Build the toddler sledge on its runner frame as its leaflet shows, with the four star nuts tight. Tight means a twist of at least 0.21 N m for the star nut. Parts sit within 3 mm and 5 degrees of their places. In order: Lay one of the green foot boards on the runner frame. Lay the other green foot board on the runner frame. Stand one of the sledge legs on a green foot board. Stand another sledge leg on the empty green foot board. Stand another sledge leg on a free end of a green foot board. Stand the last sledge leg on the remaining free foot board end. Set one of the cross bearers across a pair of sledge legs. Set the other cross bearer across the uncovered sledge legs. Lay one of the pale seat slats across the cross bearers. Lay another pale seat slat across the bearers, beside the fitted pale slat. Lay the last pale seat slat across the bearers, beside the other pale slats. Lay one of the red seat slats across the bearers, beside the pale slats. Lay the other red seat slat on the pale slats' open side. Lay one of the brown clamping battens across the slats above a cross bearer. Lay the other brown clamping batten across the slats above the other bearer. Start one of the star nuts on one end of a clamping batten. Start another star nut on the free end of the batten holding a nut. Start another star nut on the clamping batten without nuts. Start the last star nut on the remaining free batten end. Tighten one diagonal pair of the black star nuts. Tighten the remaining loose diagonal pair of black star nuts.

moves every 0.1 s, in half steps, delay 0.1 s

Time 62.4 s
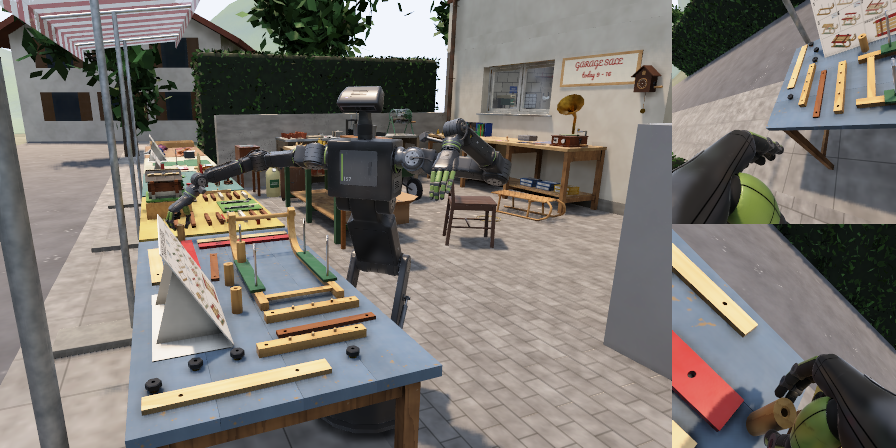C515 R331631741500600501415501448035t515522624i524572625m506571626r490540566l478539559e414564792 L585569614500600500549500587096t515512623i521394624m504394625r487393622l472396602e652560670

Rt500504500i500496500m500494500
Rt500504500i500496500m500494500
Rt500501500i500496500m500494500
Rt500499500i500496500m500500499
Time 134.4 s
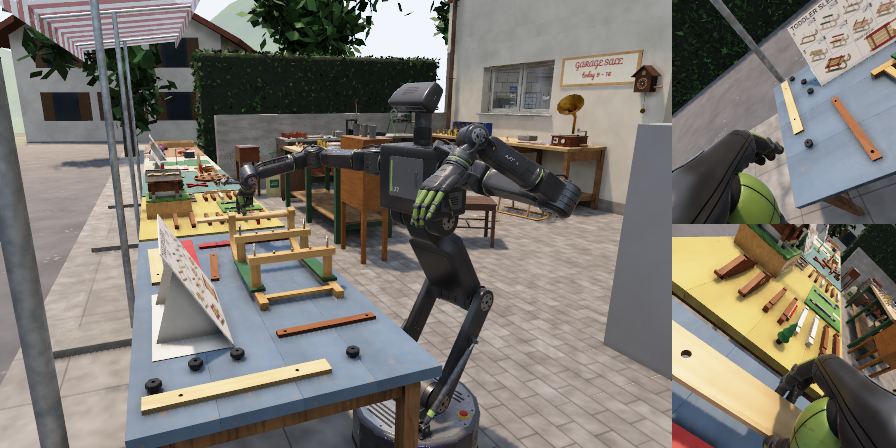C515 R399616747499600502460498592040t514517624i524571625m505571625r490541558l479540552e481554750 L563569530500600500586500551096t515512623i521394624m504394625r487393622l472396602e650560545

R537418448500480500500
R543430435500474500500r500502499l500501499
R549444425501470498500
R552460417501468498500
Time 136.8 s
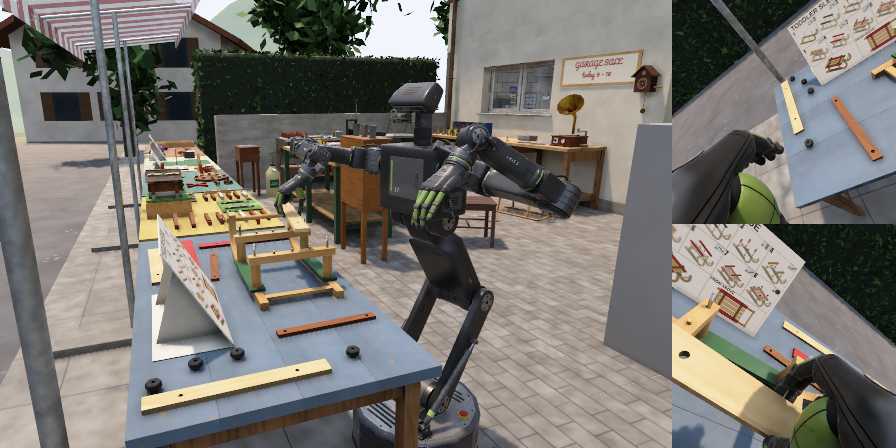C515 R465593640499600500404499473040t514517624i524571625m507571625r490543556l478542551e467543721 L563570530500600500586500551096t515512623i521394624m504394625r487393622l472396602e649560545

R519546472498486499500e494518470
R509544489t507544484i497477493
R504534498
R502516501499500502500
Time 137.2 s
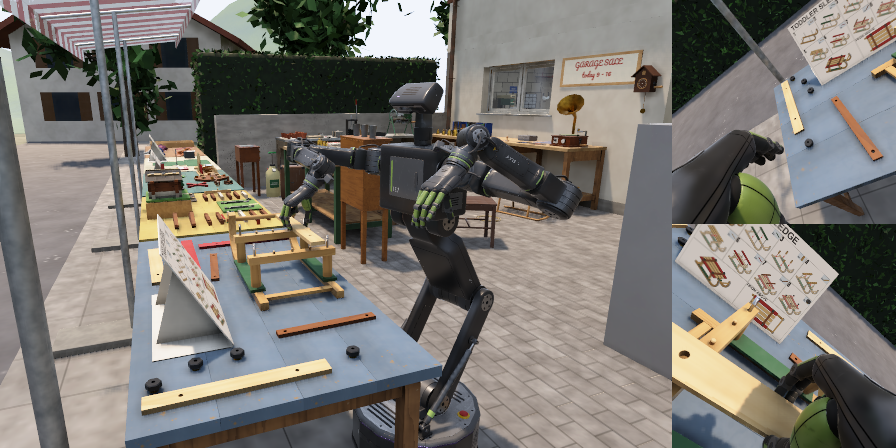C515 R469602632500600500407500463040t514517624i524571625m507571625r490543556l478542551e465546714 L563570529500600500586500551096t515512623i521394624m504394625r487393622l472396602e649560545

R501504503
hold
hold
hold
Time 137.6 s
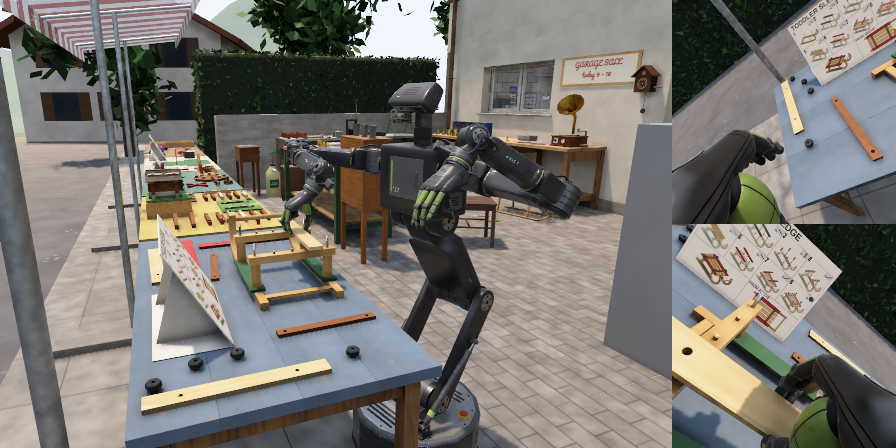C515 R470605632499600499407499463040t516516624i524571625m507571625r490543556l478542551e465547713 L563570530500600500586500551096t515512623i521394624m504394625r487393622l472396602e649560545

hold
hold
R499498504
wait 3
R502504504501498498500t504544484
R504510505501496498500
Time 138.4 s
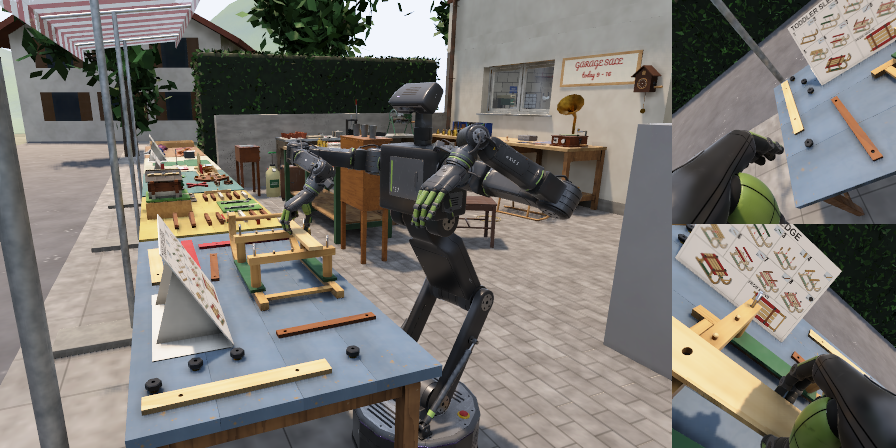C515 R469605632499600499407499463040t516516624i524571625m507571625r490543556l478542551e465547714 L563570530500600500586500551096t515512623i521394624m504394625r487393622l472396602e649560545

R502512504
R501508503
R501506503
R501504503
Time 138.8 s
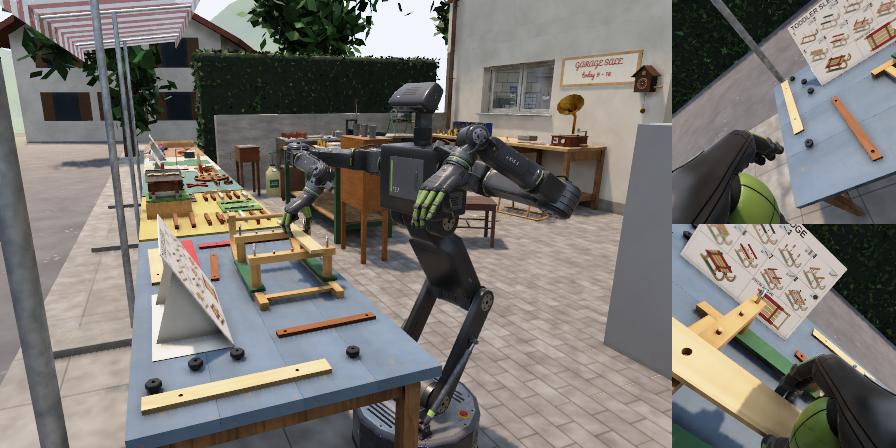C515 R470608632500600500408500461040t516516624i524571625m507571625r490543556l478542551e465548714 L563570530500600500586500551096t515512623i521394624m504394625r487393622l472396602e649560545

R501504503
R501504503
R501506503
R501506503t503544484
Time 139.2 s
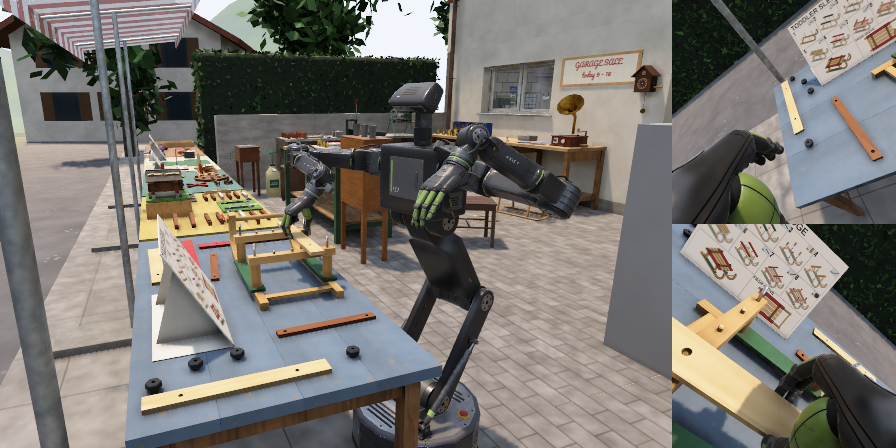C515 R470609632500600500408500461040t516516624i524571625m507571625r490543556l478542551e465549714 L563570530500600500586500551096t515512623i521394624m504394625r487393622l472396602e649560545

hold
R501500503
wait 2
R501500503t501524495i498488497m500489496
Rt501500500i500499500m500499500
Rt500498500i500502500m500502500
Rt500496500i500504500m500504500
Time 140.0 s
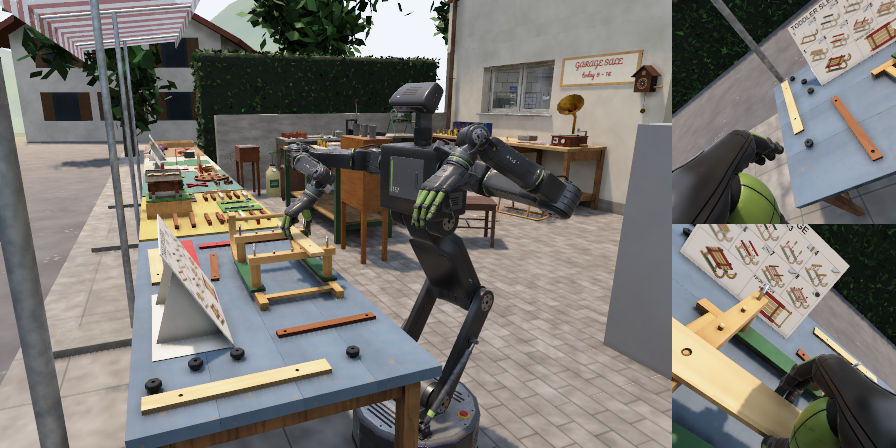C515 R470610632500600500408500461041t515515624i524571625m507571625r490543556l478542551e465550714 L563570530500600500586500551096t515512623i521394624m504394625r487393622l472396602e649560545

Rt500495500i500508500m500508500r500499502l500499501
Rt500497500i500508500m499508500r500497503l501497503
Rt500501500i500504500m499505500r500498506l500499504
Rm500501500r500499504l500499503
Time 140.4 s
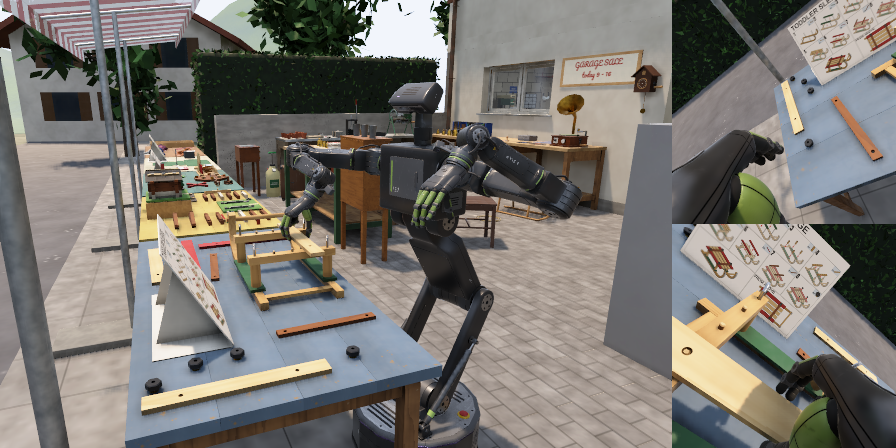C515 R470610632500600500408500461054t516510624i524579625m507579625r490542557l478540552e465550714 L563570530500600500586500551096t515512623i521394624m504394625r487393622l472396602e649560545

R501492503t499503500l500501504
R501482503r500500502l501499504
R501466503l501499504
R501450503t500501500r500500502
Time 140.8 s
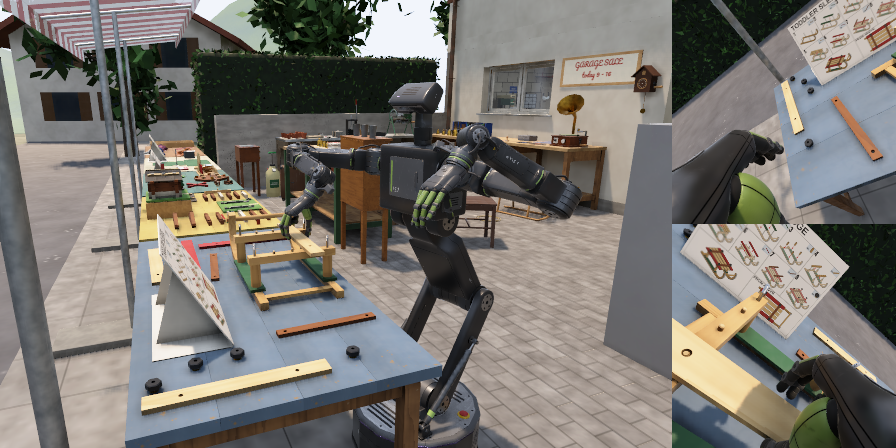C515 R470609632500600500408500461052t515513624i524580625m507580625r490540562l478540557e465549714 L563570530500600500586500551096t515512623i521394624m504394625r487393622l472396602e649560545

R501438503r500500502e504464505
R502436501r500500502
R501444503r500500502
R501460503
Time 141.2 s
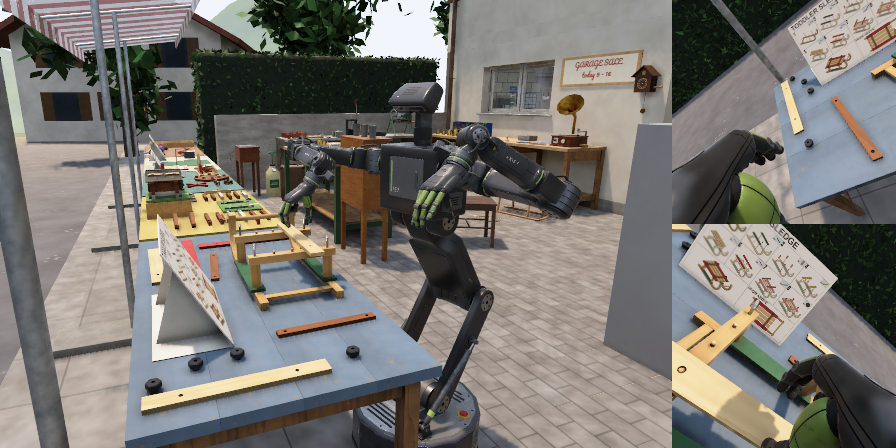C515 R470597632500600500408500461051t515514624i524580625m507580625r490540565l479539559e466543715 L563570530500600500586500551096t515512623i521394624m504394625r487393622l472396602e649560545

R501476503
hold
hold
hold
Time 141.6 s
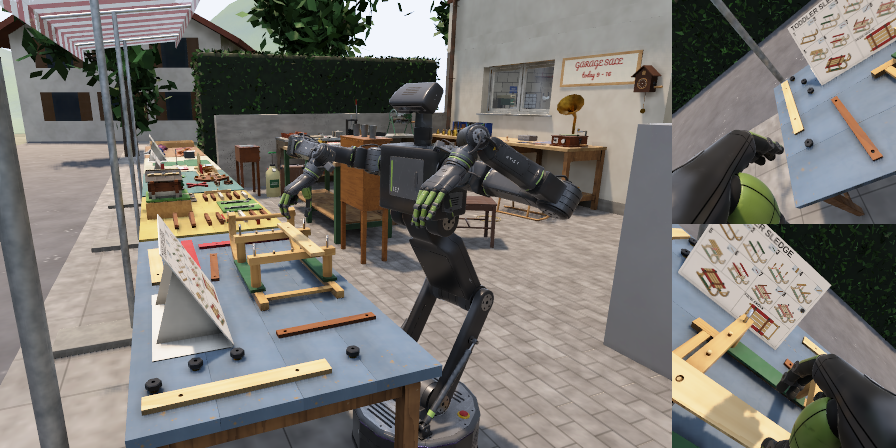C515 R470591632500600500408500461051t515514624i524580625m507580625r490540566l479539560e466541715 L563570530500600500586500551096t515512623i521394624m504394625r487393622l472396602e649560545

hold
hold
R502500504
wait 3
B503502503
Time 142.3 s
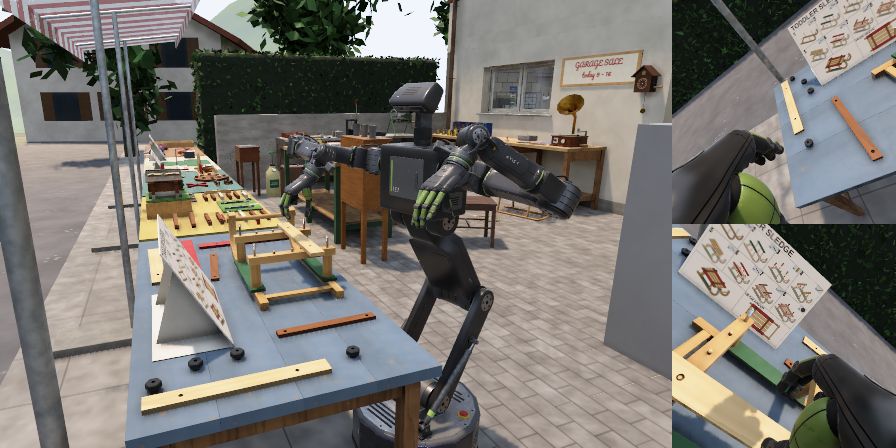C515 R470592632500600500408500461051t515514624i524580625m507580625r490540566l479539560e466541715 L563570530500600500586500551096t515512623i521394624m504394625r487393622l472396602e649560545

B511510514
B523520528
B533529540
B539536548
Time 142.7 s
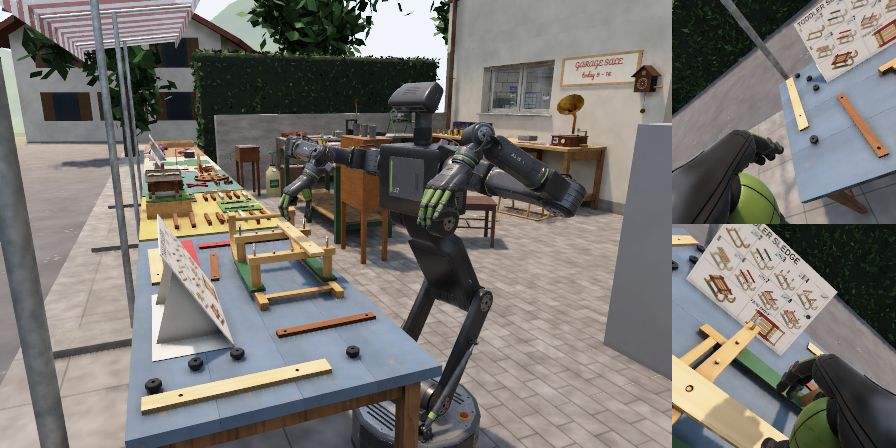C515 R470591624500600499410499457051t515514624i524580625m507580625r490540566l479539560e463541704 L568568525500600499584501555096t515512623i521394624m504394625r487393622l472396602e653560542

B542539552
B541537551
B536532545
R503494514498500499500 B527525535
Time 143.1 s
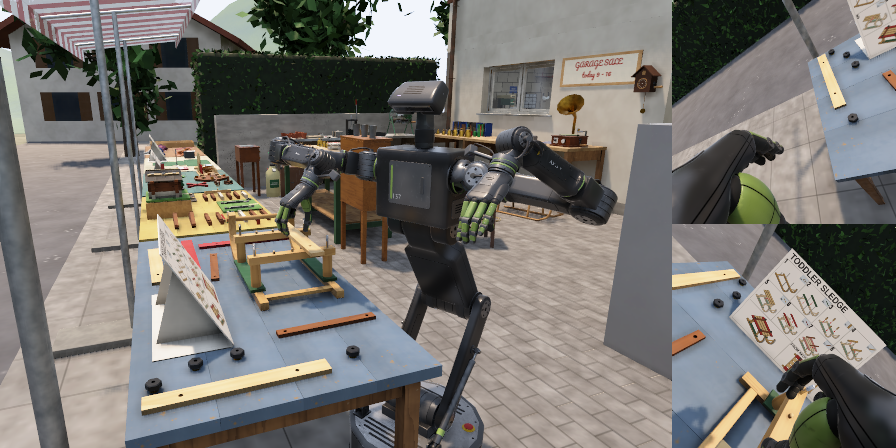C515 R473592581500600500417500444051t515514624i524580625m507580625r490540566l479539560e454541662 L584570497500600500575500566096t515512623i521394624m504394625r487393622l472396602e666560530

B516515521
B508506509
B510504510
B521509522
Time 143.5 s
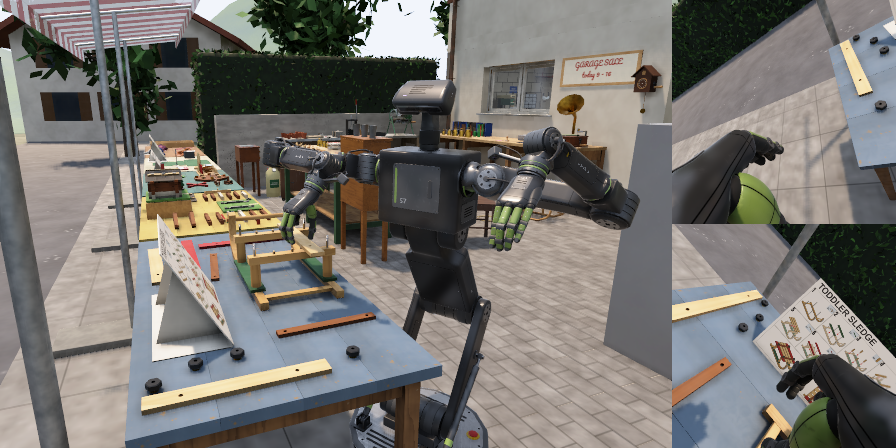C515 R478592563500600500421500438051t515514624i524580625m507580625r490540566l479539560e452541643 L595570488500600500570500572096t515512623i521394624m504394625r487393622l472396602e673561526

B534516535
B543521544
B548524549
B549524550
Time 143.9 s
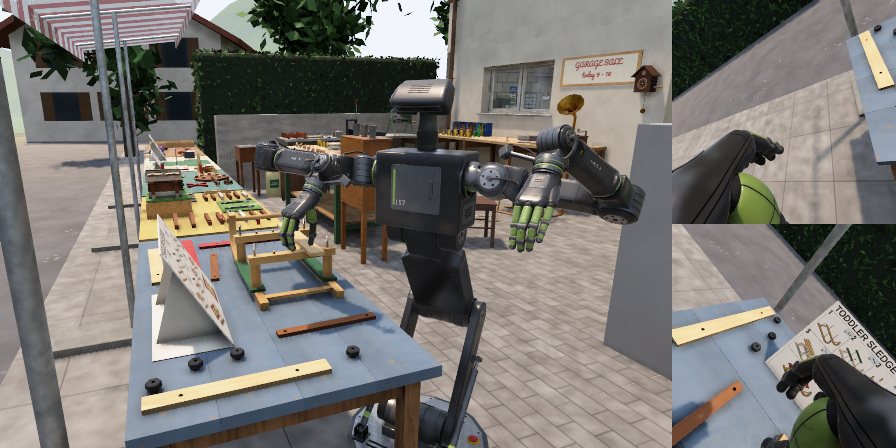C515 R480591541501600499427500431051t515514624i524580625m507580625r490540566l479539560e448541616 L603569478500600499563500578096t515512623i521394624m504394625r487393622l472396602e679560521

B544522546
B536518538
B525512527
R498496511 B512506513
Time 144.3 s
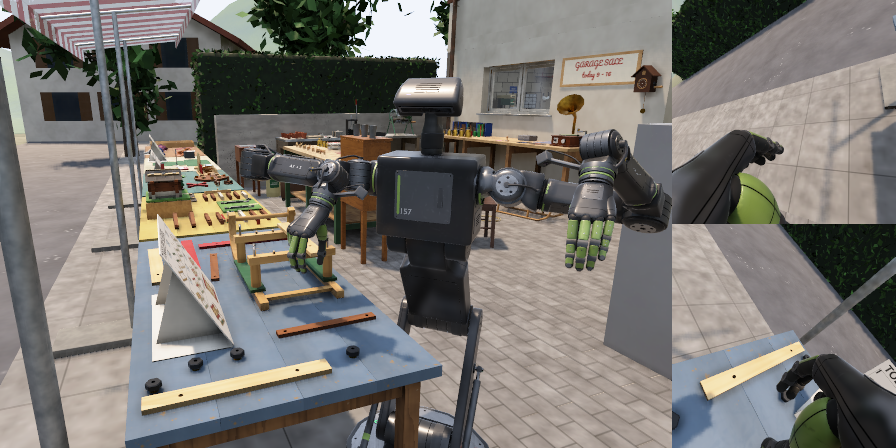C515 R489592506500600501437501422051t515514624i524580625m507580625r490540566l479539560e446541578 L619570459500600500551500586096t515512623i521394624m504394625r487393622l472396602e688561515

hold
hold
hold
hold
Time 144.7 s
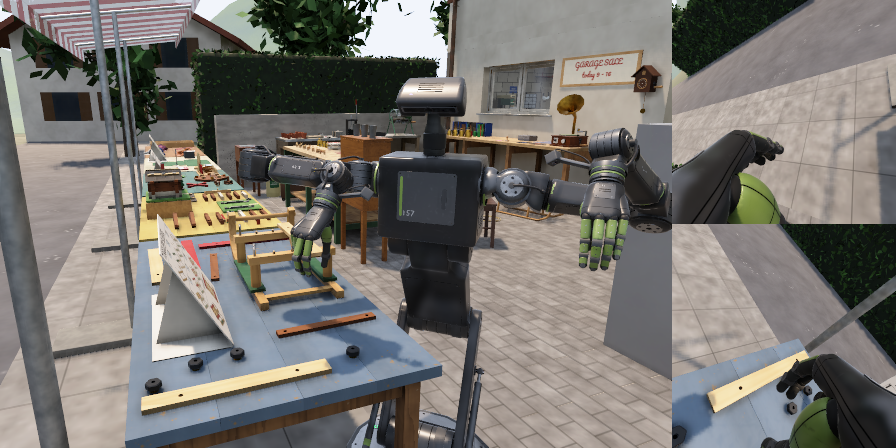C515 R490591502500600500439500421051t515514624i524580625m507580625r490540566l479539560e446541572 L622569459500600500550500587096t515512623i521394624m504394625r487393622l472396602e689561514

hold
hold
hold
hold
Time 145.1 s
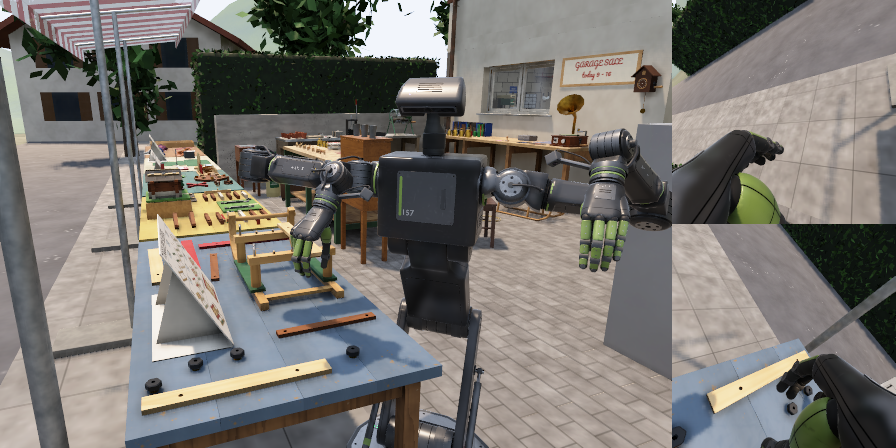C515 R490592501501600500439500421051t515514624i524580625m507580625r490540566l479539560e446541571 L622570458500600500550500587096t515512623i521394624m504394625r487393622l472396602e689560514

hold
R494494498500496500500t500498500i500502500m500502500
R488490492500492500500
R476492482500484500500
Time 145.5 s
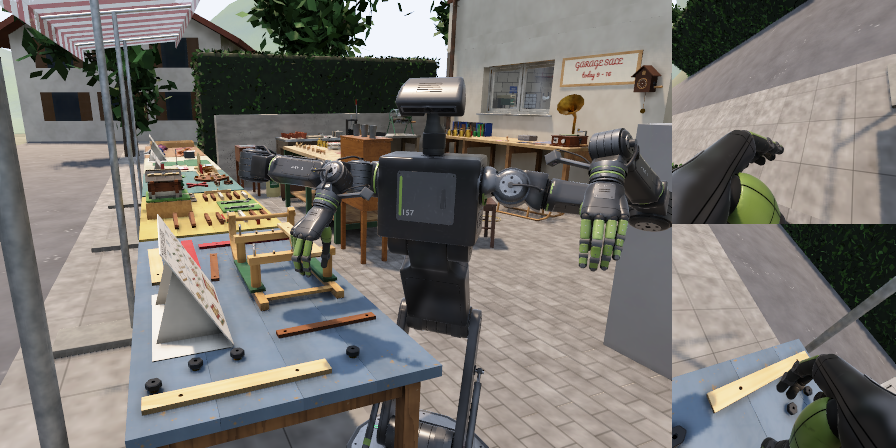C515 R490591501500600500440500420052t515514624i524580625m507580625r490540566l479539560e446541572 L622570458500600500550500587096t515512623i521394624m504394625r487393622l472396602e689560514

R467496471498474499500
R456498464498466499500
R450496463497464501500
R450496460497464501500
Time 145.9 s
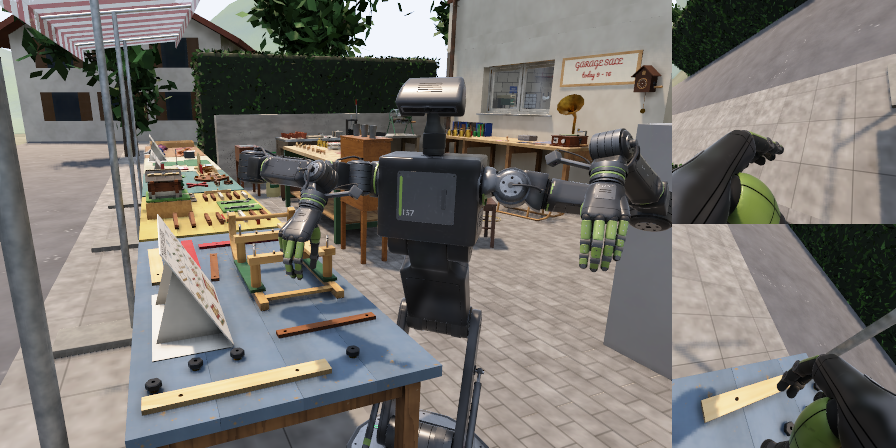C515 R484591495501600500455501411055t515512624i524582625m507582625r490540566l479539560e444543577 L622570458500600500550500587096t515512623i521394624m504394625r487393622l472396602e689560514

R451498458497462501500
R451498458497462501500
R451498458500462500500e501504496
R451502458500462500500e502504489
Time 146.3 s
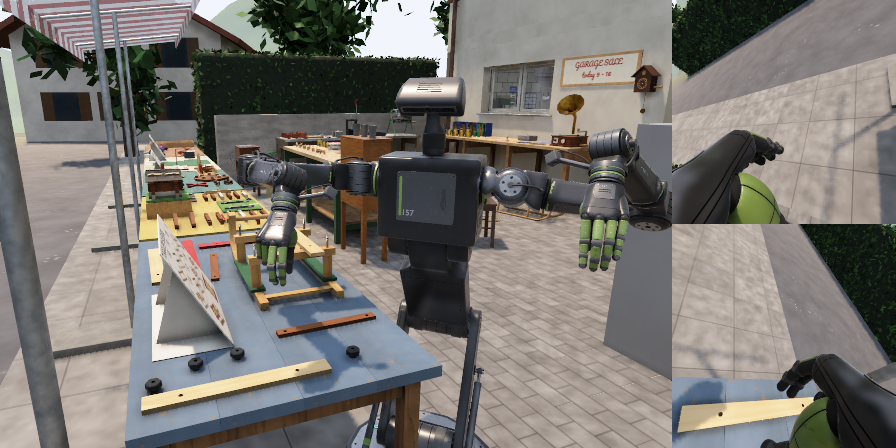C515 R473591485501600500481500402055t515512624i524582625m507582625r490540566l479539560e443546579 L622570458500600500550500587096t515512623i521394624m504394625r487393622l472396602e689560514

R451508458497462501500e504512479
R450522460497462501500e506520473
R451536461497462501500
R453558462497464501500
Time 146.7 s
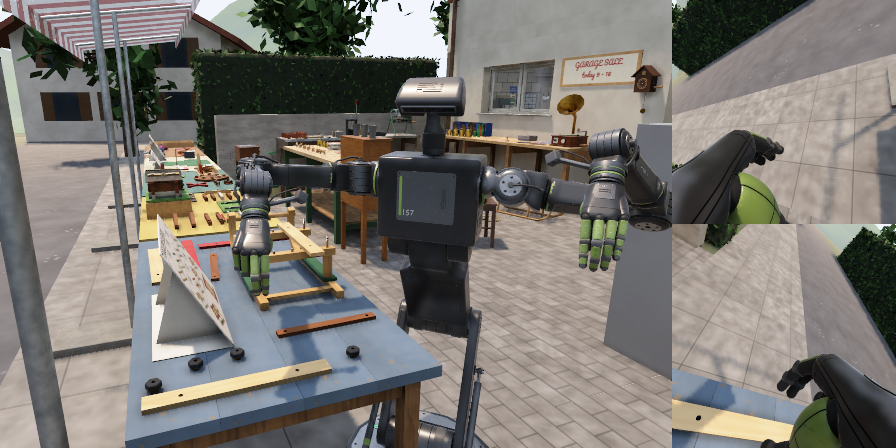C515 R462593476501600500510500400055t515512624i524582625m507582625r490540566l479539560e444548575 L622570458500600500550500587096t515512623i521394624m504394625r487393622l472396602e689560514

R458582465499468502500
R469596475499476502500
R479600484499484502500
R488600492499490502500
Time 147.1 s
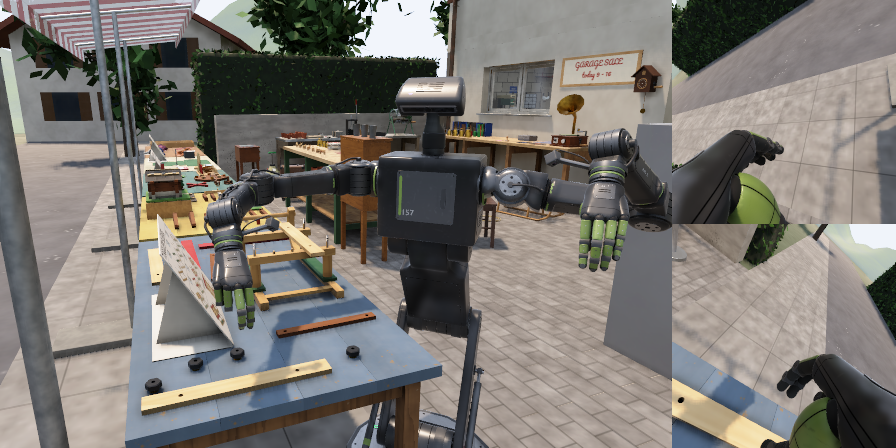C515 R454610468502600500532499405055t515512624i524582625m507582625r490540566l479539560e448558565 L622570458500600500550500587096t515512623i521394624m504394625r487393622l472396602e689561514

R493592496e515542484
R497570501e510530488
R499544502e508522491
R501520503e505512496
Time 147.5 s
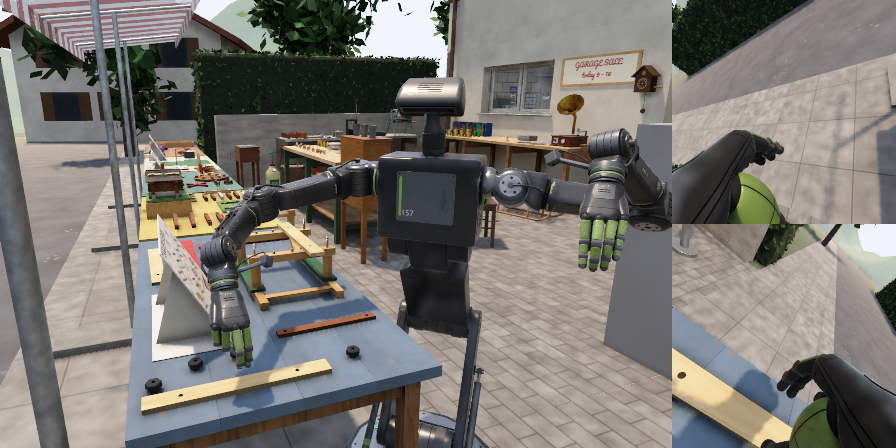C515 R452630467502600500537499407055t515512624i524582625m507582625r490540566l479539560e450567561 L622570458500600500550500587096t515512623i521394624m504394625r487393622l472396602e689561514

Re502504497
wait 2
R499498502
R499500502
R501510503
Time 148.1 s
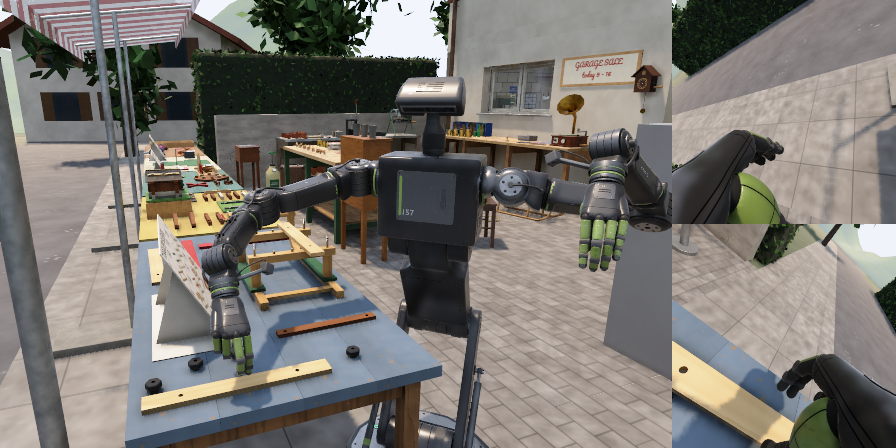C515 R452632467501600500536499407055t515512624i524582625m507582625r490540566l479539560e451569561 L622570458500600500550500587096t515512623i521394624m504394625r487393622l472396602e689561514

R501524503
R499542502
R499550502497498501500
R499544502
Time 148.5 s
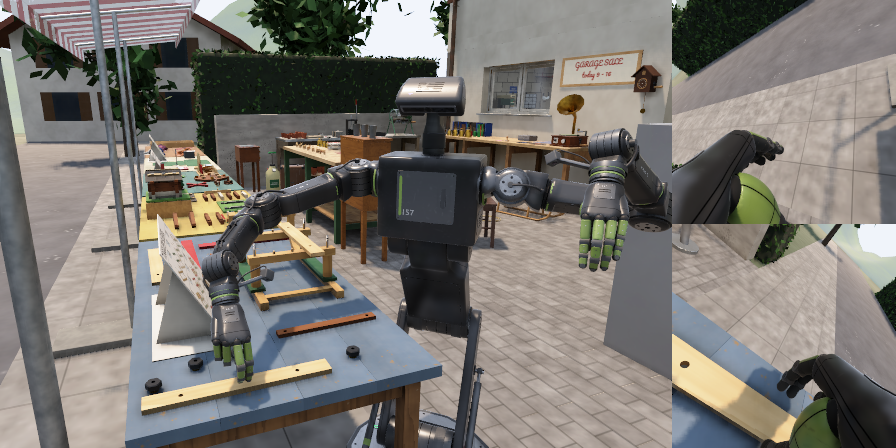C515 R452638467501600500536499407055t515512624i524582625m507582625r490540566l479539560e452572560 L622570458500600500550500587096t515512623i521394624m504394625r487393622l472396602e689561514

R499528502
R501512503
hold
hold
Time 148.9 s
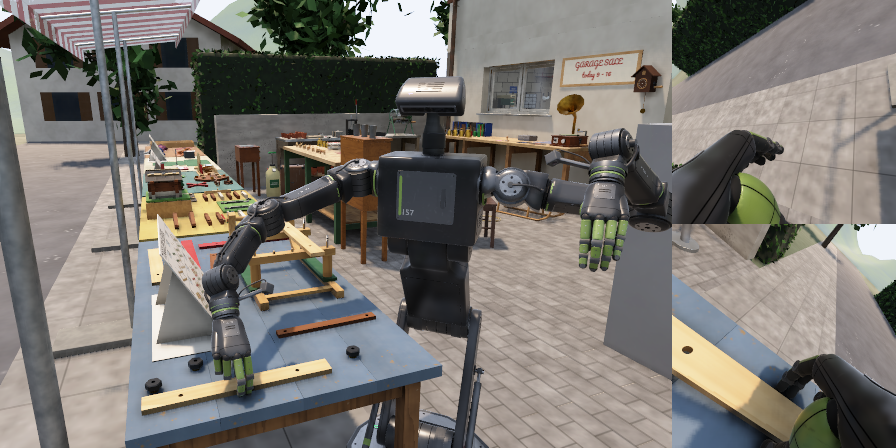C515 R452644466501600498537498407055t515512624i524582625m507582625r490540566l479539560e454576559 L622570458500600500550500587096t515512623i521394624m504394625r487393622l472396602e689561514

hold
Rt501506500i500495500m500495500
hold
Ri500495500m500495500
Ri500495500m500495500
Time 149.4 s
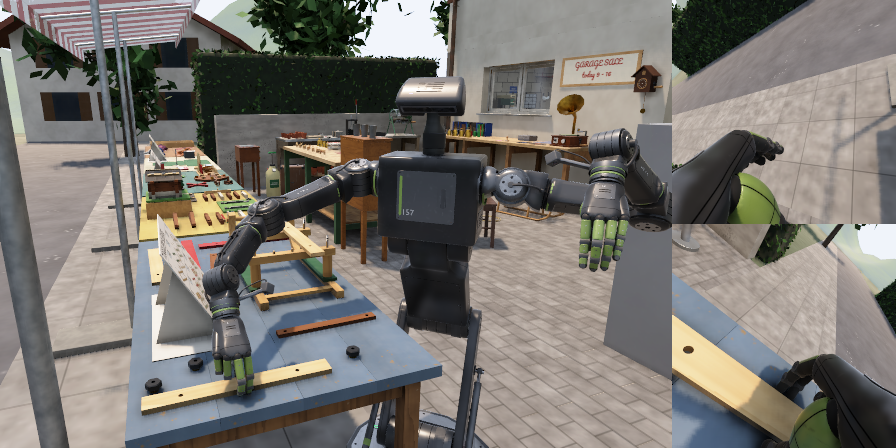C515 R452644467501600499537499407051t515513624i524578625m507578625r490540566l479539560e454575559 L622570458500600500550500587096t515512623i521394624m504394625r487393622l472396602e689561514

Ri500495500m500495500
Ri500495500m500495500
Rt500501500i500495500m500495500
Rt500502500i500499500m499500500
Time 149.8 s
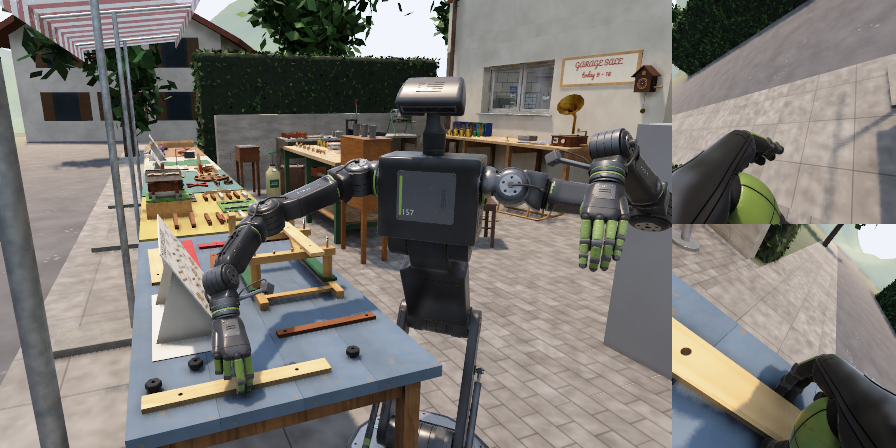C515 R452644467501600499537499407045t515513624i524573625m507573625r490540566l479539560e454575559 L622570458500600500550500587096t515512623i521394624m504394625r487393622l472396602e689560514

Rt501518498i499493499m499494498r500500499l500501499
Rt503535492i498486496m499487495r500500497l501500497
R501502503t505546485i497480494m499480492l501500497
R501488503r500500497l501500497
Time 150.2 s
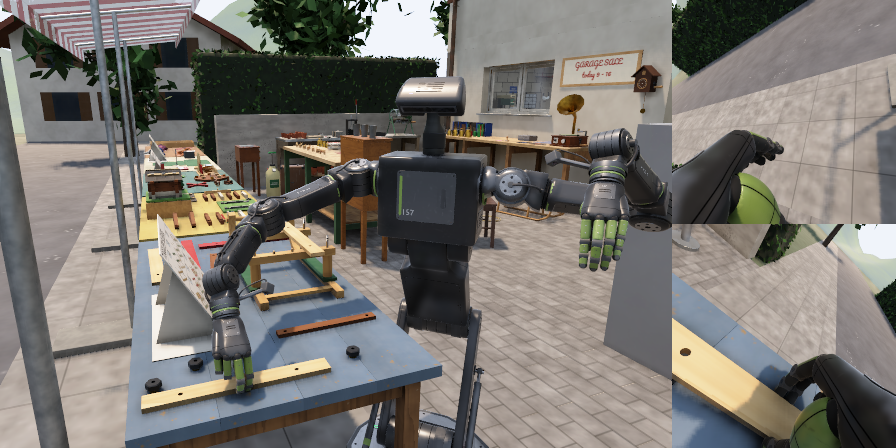C515 R452644467501600499537499407041t515515624i524571625m506571625r490540564l479539558e454575559 L622570458500600500550500587096t515512623i521394624m504394625r487393622l472396602e689561514

R502468501t505545484i498477493m500479492r500500497l500500497
R502436501e483462511
R501408503r500500497l500500498
R499392504m498478491l500501498
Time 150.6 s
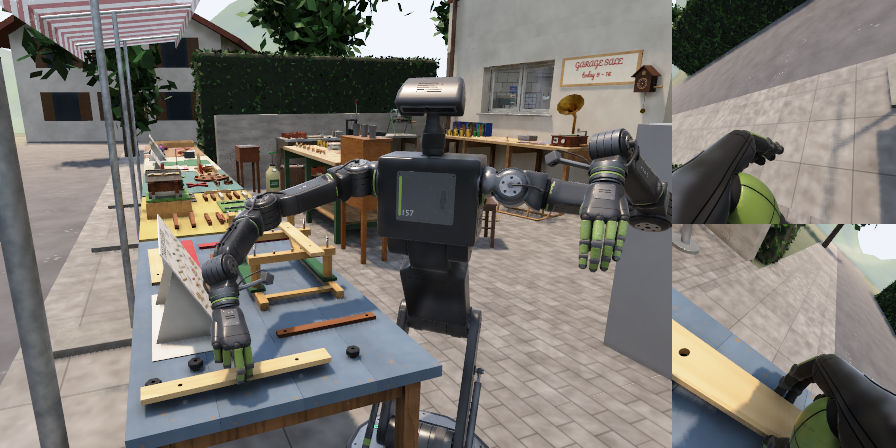C515 R452636466501600499537498407040t515516624i525571625m507571625r490540560l479539554e452572561 L622570458500600500550500587096t515512623i521394624m504394625r487393622l472396602e689561514

R501388506r500501497
R501388503
R502388501l500501498e496450499
R501388503r499501499e497446498
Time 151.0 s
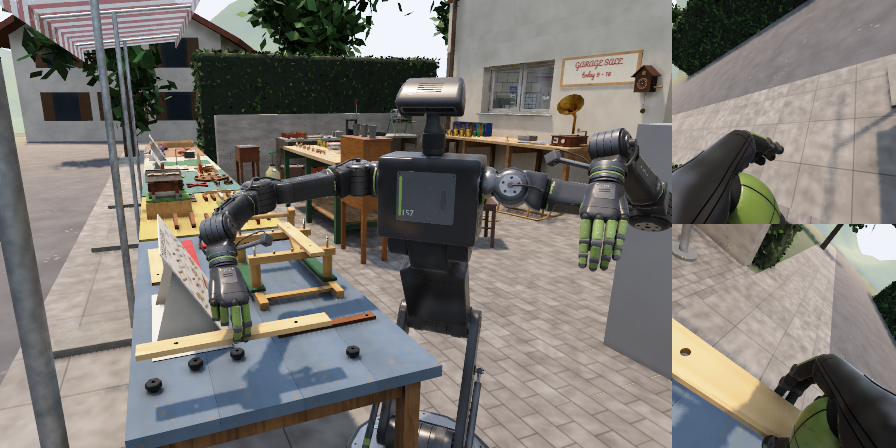C515 R452612467501600498537498407040t515516624i525571625m505571625r490541558l479540553e449561563 L622569458500600500550500587096t515512623i521394624m504394625r487393622l472396602e689561514

R501388503e502446494
R501390503
R501388503r500501499l500501500
R499394504
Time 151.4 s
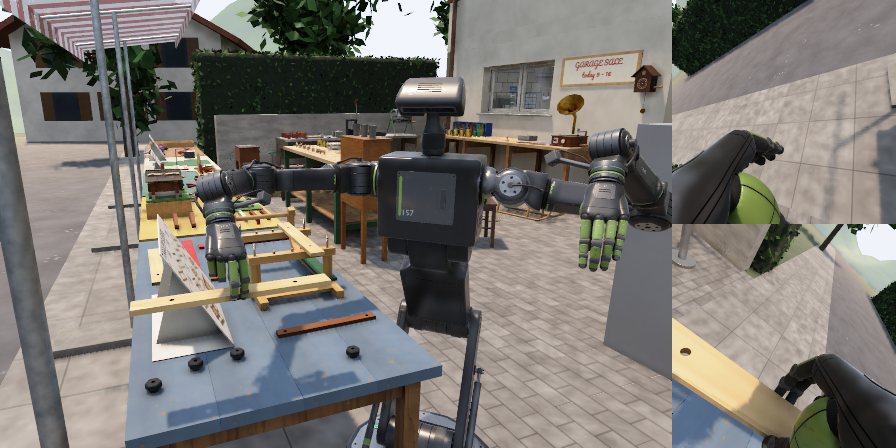C515 R452589466501600498537498407040t515516624i525571625m505571625r490542557l478541551e449550563 L622570458500600500550500587096t515512623i521394624m504394625r487393622l472396602e689561514

R502402504
R502426504
R501450503
R501474503
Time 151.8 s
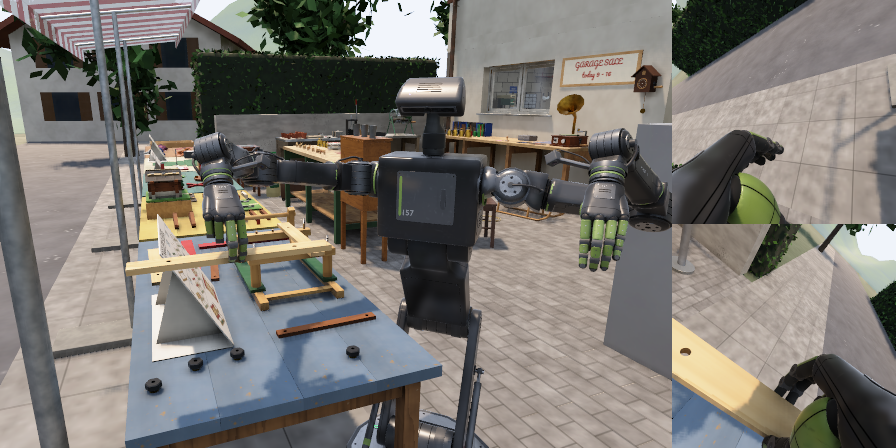C515 R452571467501600499537498407040t515516624i525571625m505571625r490542556l478542551e451542561 L622570458500600500550500587096t515512623i521394624m504394625r487393622l472396602e689561514

hold
hold
hold
B498498499
B492491496
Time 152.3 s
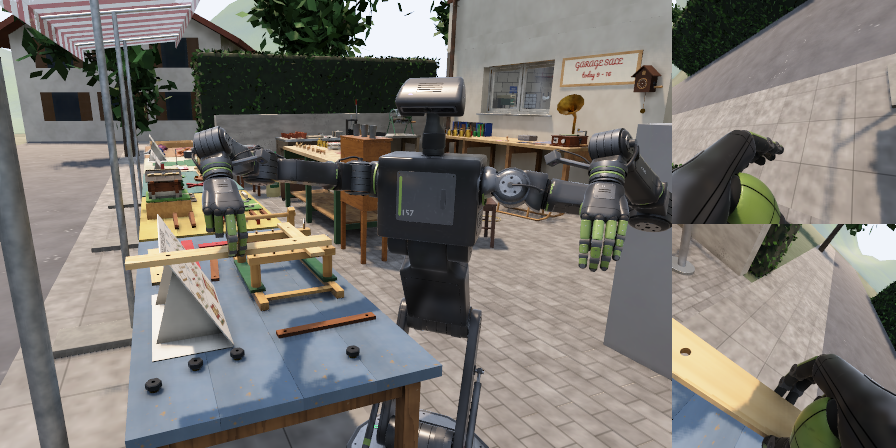C515 R452569467501600499537498407040t515516624i525571625m505571625r490542556l478542551e451541560 L622570458500600500550500587096t515512623i521394624m504394625r487393622l472396602e689561514

B484481493
B476471489
B469463486
B463457483
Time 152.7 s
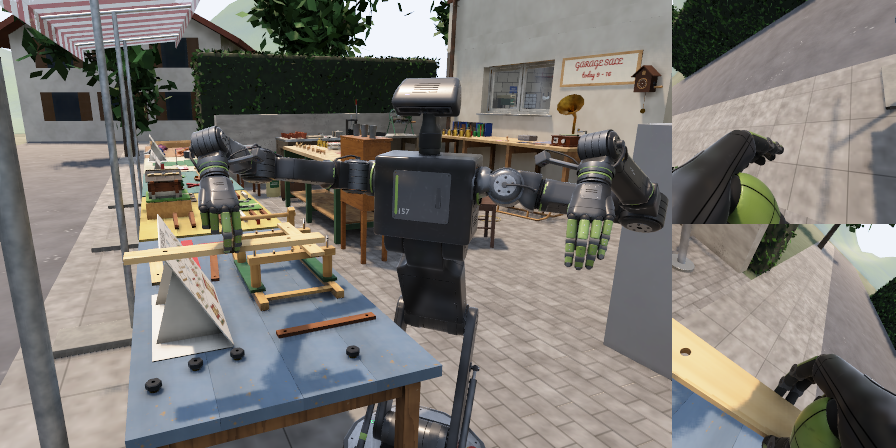C515 R446569476500600499535499407040t515516624i525571625m505571625r490542556l478542551e446541572 L616570465500600500551500586096t515512623i521394624m504394625r487393622l472396602e684560520

B460453482
B459452481
B459453481
B461455482
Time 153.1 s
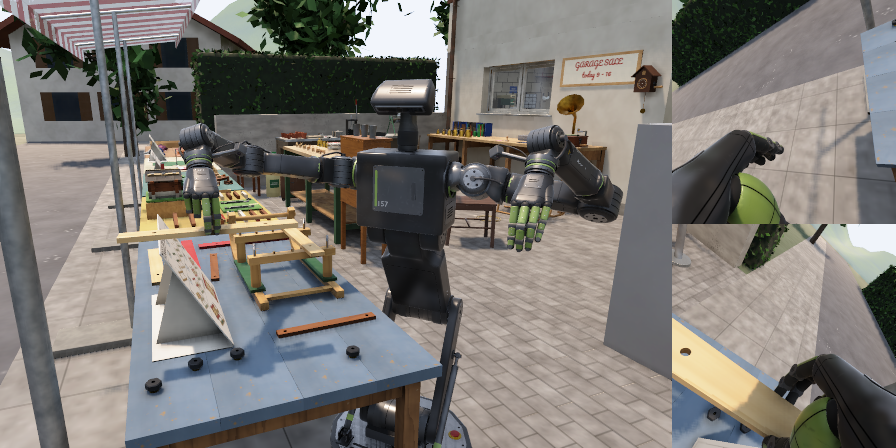C515 R429569509501600498530498405040t515516624i525571625m505571625r490542556l478542551e435541602 L598569488500600500556500583096t515512623i521394624m504394625r487393622l472396602e669561538

B465460484
B471467487
B479475490
B487484494
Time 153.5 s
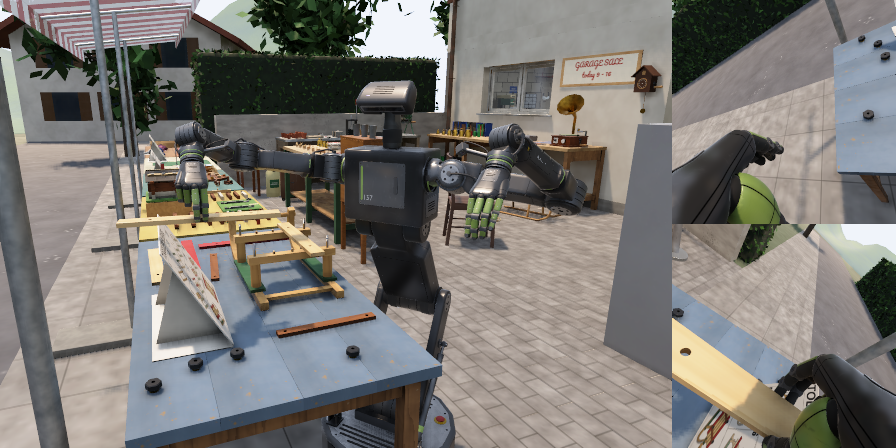C515 R416569537501600498526498403040t515516624i525571625m505571625r490542556l478542551e427541629 L583569508500600499560500580096t515512623i521394624m504394625r487393622l472396602e658560555

B494493497
B495493497
B490484494
R497496508 B482473490
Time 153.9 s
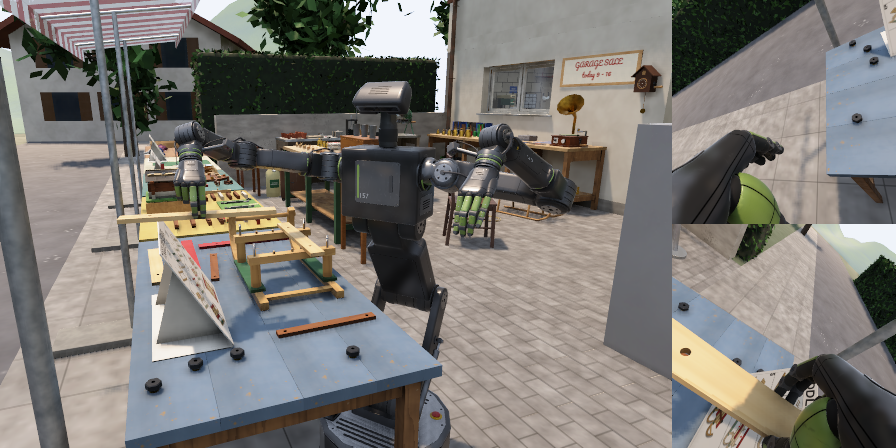C515 R413569544501600499524499403040t515516624i525571625m505571625r490542556l478542551e425541637 L580570512500600500561500579096t515512623i521394624m504394625r487393622l472396602e654561559

R489494524498502499500 B475463486
B469455483
B466449481
B464447480
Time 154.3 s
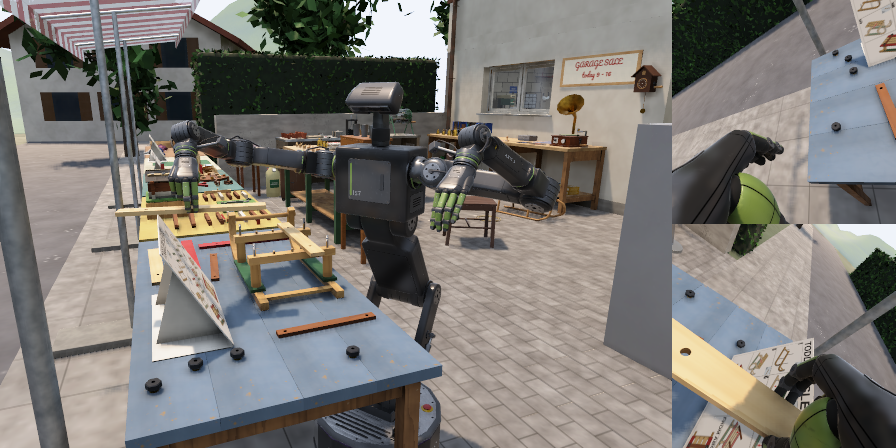C515 R401569566501600499520499402040t515516624i525571625m505571625r490542556l478542551e417541660 L568569528500600500564500577096t515512623i521394624m504394625r487393622l472396602e644560571

B464448481
B467452482
B471457483
B475464486
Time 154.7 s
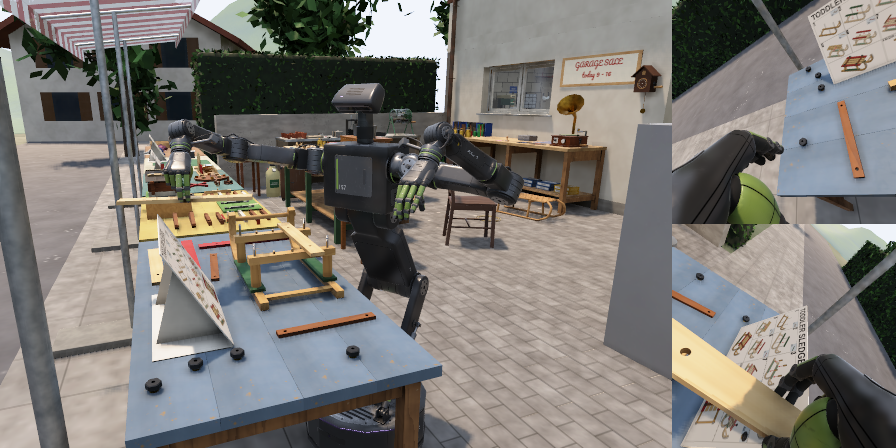C515 R386569600501600499514498401040t515516624i525571625m505571625r490542556l478542551e408541690 L550569552500600500568500573096t515512623i521394624m504394625r487393622l472396602e629561591

B481473490
B489484494
hold
hold
